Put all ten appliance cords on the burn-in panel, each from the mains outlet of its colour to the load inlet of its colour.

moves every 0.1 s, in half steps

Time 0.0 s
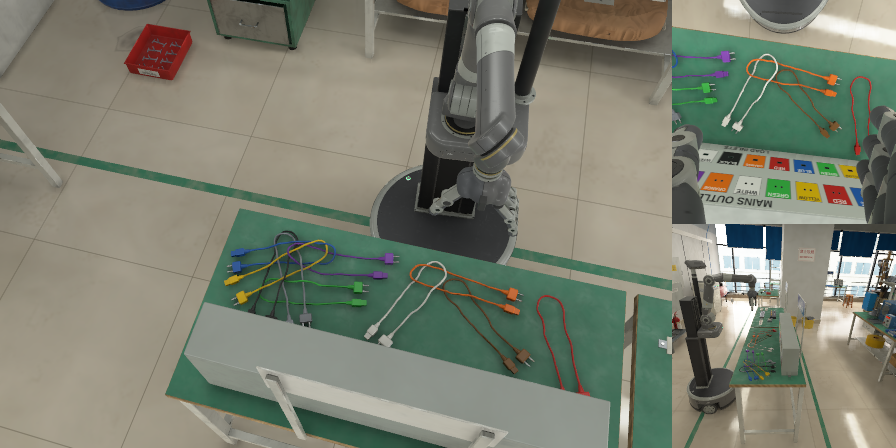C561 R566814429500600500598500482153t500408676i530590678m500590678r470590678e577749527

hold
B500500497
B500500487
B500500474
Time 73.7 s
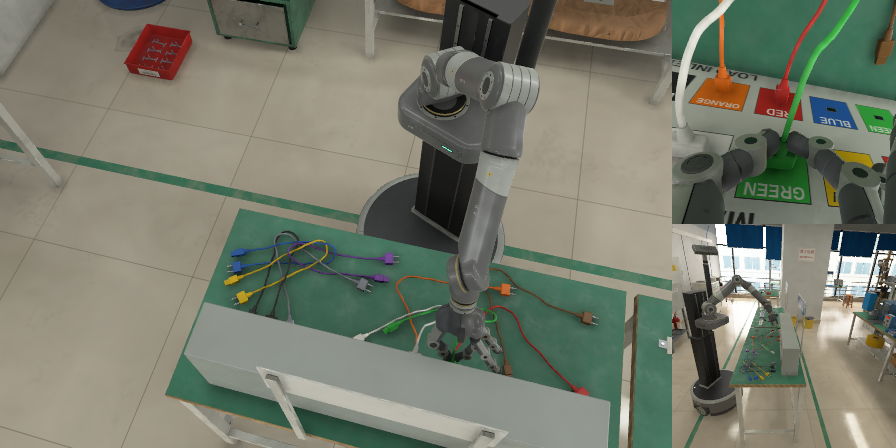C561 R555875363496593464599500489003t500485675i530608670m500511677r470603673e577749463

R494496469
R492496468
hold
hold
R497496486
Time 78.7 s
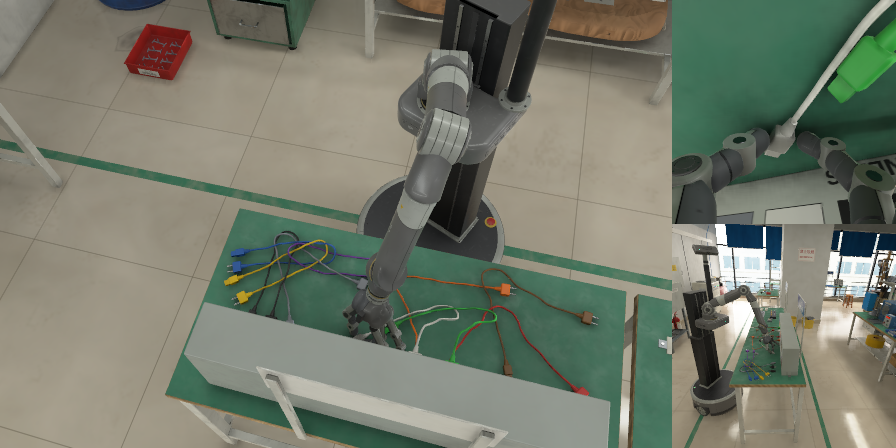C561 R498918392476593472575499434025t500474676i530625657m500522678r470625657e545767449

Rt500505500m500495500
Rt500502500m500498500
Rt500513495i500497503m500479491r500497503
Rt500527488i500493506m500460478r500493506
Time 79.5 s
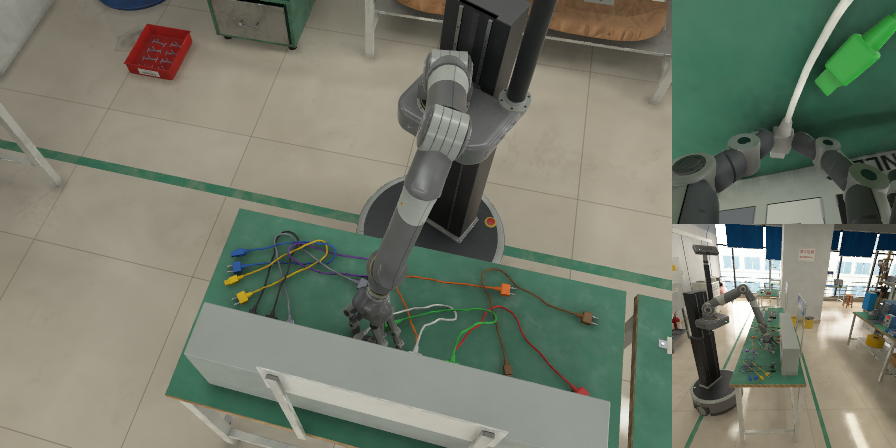C561 R499915393476593472575499434016t500478675i530615665m500517677r470615665e545764451

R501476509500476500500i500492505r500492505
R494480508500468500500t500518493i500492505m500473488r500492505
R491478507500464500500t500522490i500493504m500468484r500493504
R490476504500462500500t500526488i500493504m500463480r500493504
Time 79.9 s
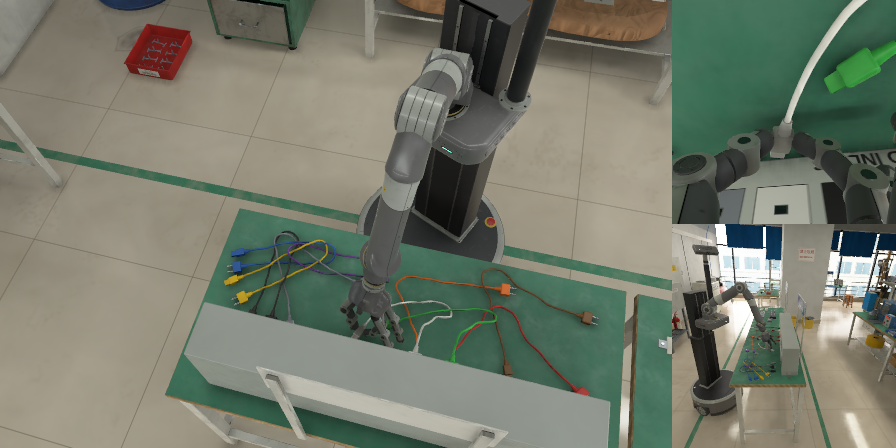C561 R498910395482593467588500453016t500478675i530605672m500517677r470605672e531758459

R488480503498464499500t500529486i500494503m500458476r500494503
R486482503498464499500t500532483i500495502m500454471r500495502
R485482505500464500500t500535481i500496502m500450467r500496502
R486482503500464500500i500496502r500496502
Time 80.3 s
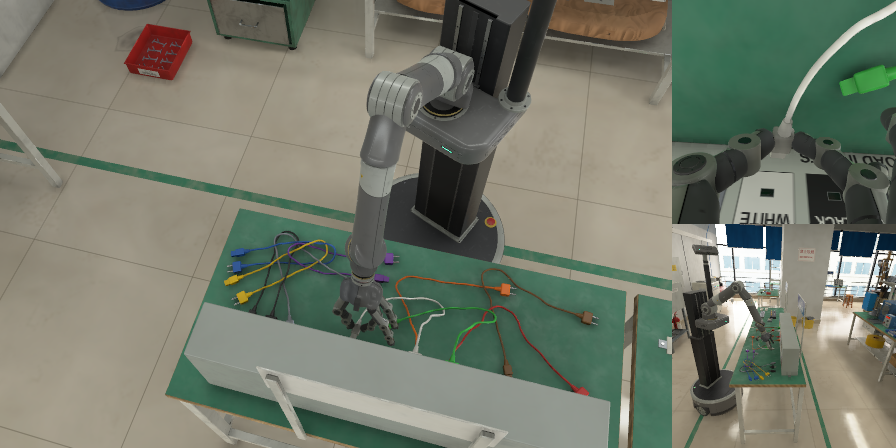C561 R495905396492593463598501480015t500479675i530598675m500517677r470598675e518755467

R486482503500468500500e468496525
R482482501498476499500e481494518
R487484501498484499500e486496513
R493492501t500532483i500498500m500452470r500498500e492498508
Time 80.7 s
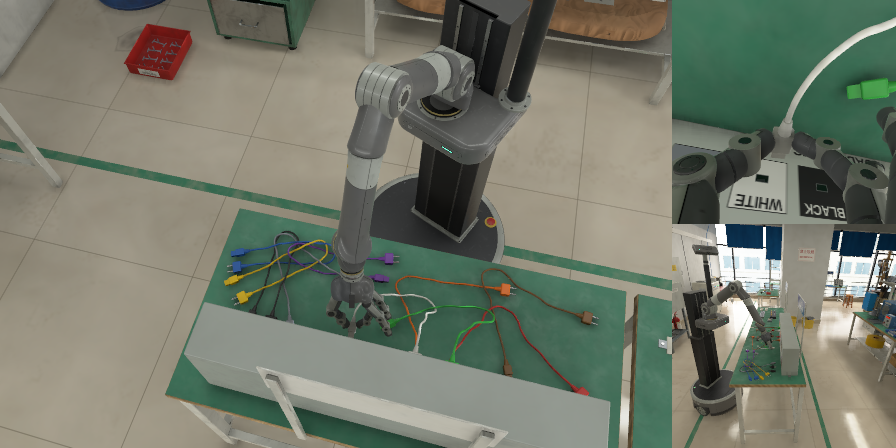C561 R492901396499592462600501499015t500479675i530596676m500517677r470596676e513754471

Rt500527487i500496501m500459476r500496501e497500501
Rt500522490i500493503m500465482r500493503
Rt500517493i500494503m500473488r500494503
R499500497t500515494i500498501m500476489r500498501
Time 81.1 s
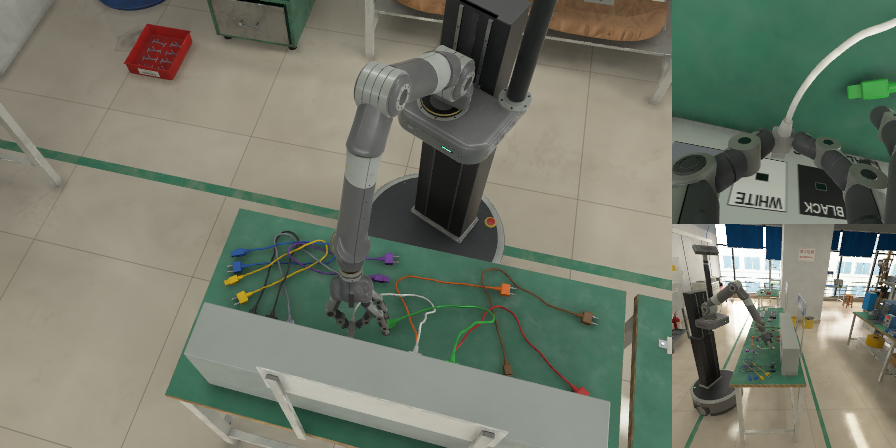C561 R492901396499592462600501499016t500479675i530589679m500518677r470589679e513754472

R494500484502504496500t500516494i500503499r500502499
R490500467500508494500i500504498r500504498
R487502458499510493500
R485502454499510493500t500520492i500503498m500470486r500503499
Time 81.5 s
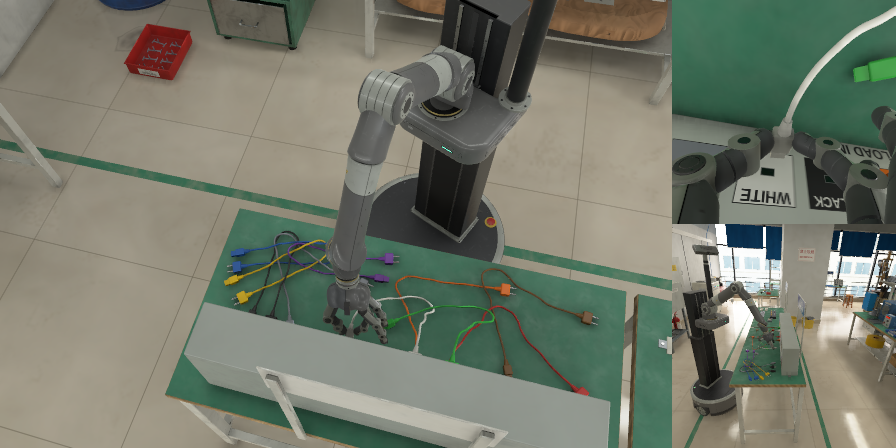C561 R490902390501592462600496494016t500478675i530592678m500518677r470592677e515757468

R487500460500506496500t500524490m500465482r500503499
R489498465501504498500t500527487m500460478
R492500473m500461478r500500499
R495498481t500521491i500497502m500468484r500496501
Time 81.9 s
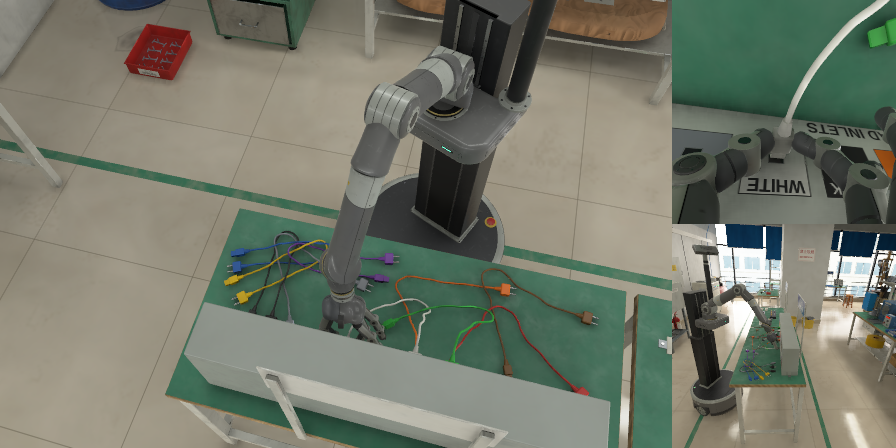C561 R488902382502593462599494491016t500479675i530594676m500517677r470594677e518761462

R494500484t500516494m500476489
R496500483i500499501r500500501
R496500483i500501499r500502500e494510498
R495498481t500519492i500502499m500470486r500502499e494508498
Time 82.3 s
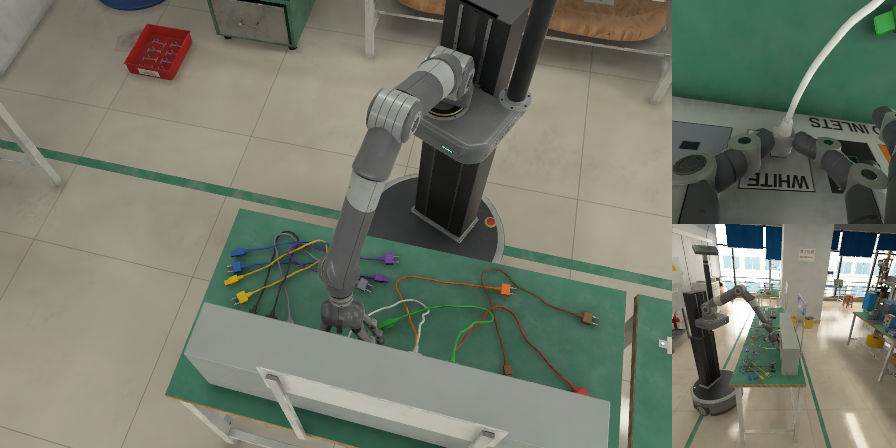C561 R487901379502593462599494491016t500479675i530592677m500518677r470593677e518763461

R495500487t500523490i500502499m500465482r500501499e500506496
R497500488497500501500t500526488m500460478e502504496
Rt500529485m500455473e501504498
Rt500532483m500451469r500501500
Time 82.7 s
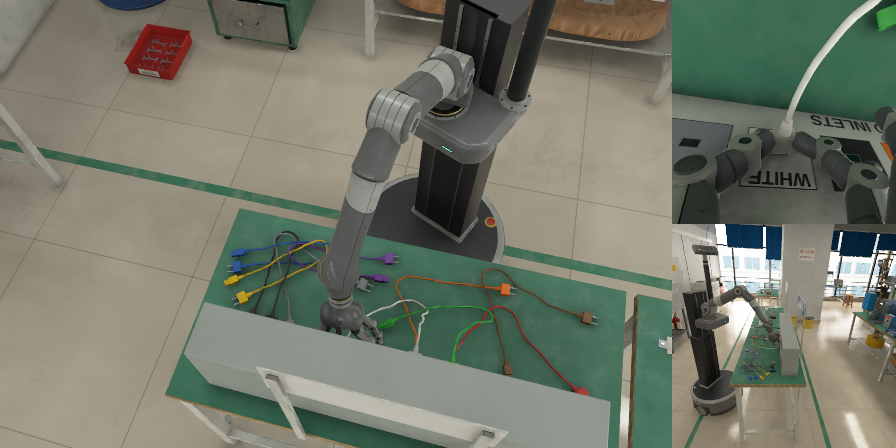C561 R487902378502592462599494491015t500480675i530594677m500518677r470594676e518764461

R498500490t500534482m500449466
R500500496t500533482
R502500501t500526488m500459477
Rt500509497m500485495
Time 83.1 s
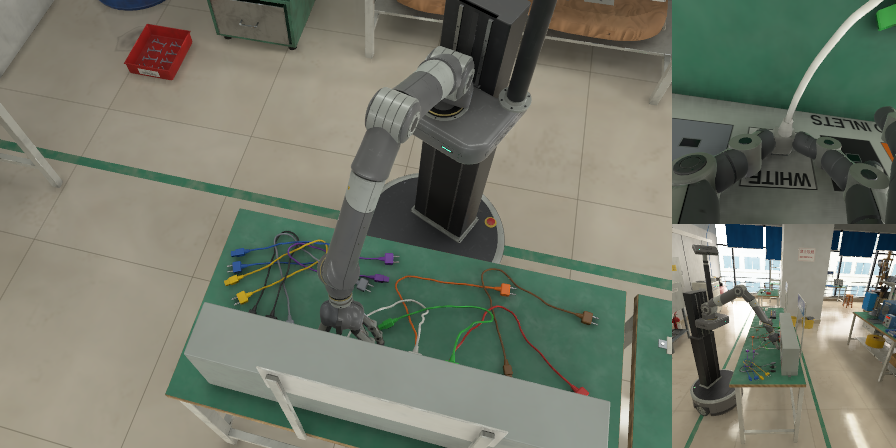C561 R487902378502592462599494491015t500480674i530594677m500518677r470595676e518763461

Rt500499500m500501500
Rt500498500m500501500
hold
hold
R501500503
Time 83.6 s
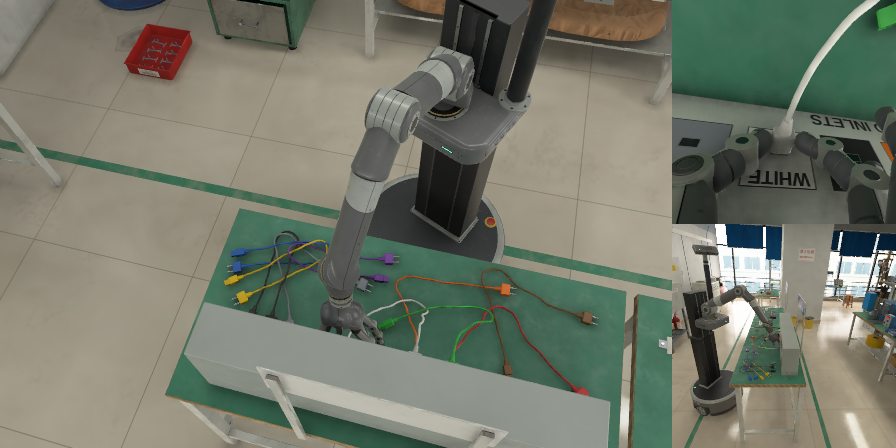C561 R487902378502592461599494491021t500477675i530594677m500520678r470595676e518763461

R504502510501500503500t500501499
R507506518502502505500
R510506524501502507500
R510506524501502507500t500502499
